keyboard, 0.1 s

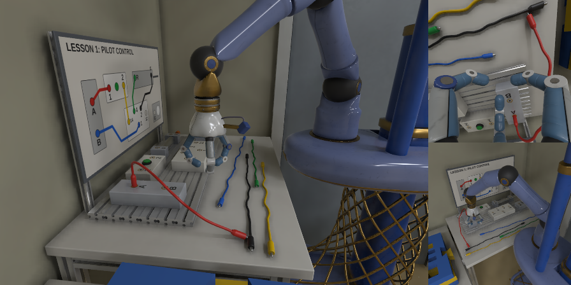R -18 256 552, 0 100 0, -79 -1 -61, 41, tips 0 -28 133, 25 14 132, -24 14 133. Base. Camera 378, 0 32 95, 100 1 0

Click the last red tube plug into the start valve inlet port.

> d13 f6 s22 e6 l2
